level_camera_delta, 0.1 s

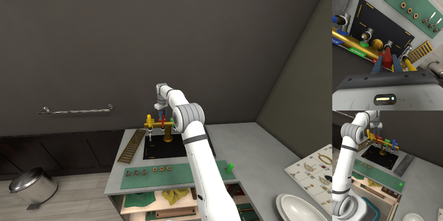R -26 486 685, 0 100 0, -75 0 -66, 26. Base. Camera 806, 0 53 85, 100 0 0

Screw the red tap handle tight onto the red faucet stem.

R499500500500503500474 B500500500
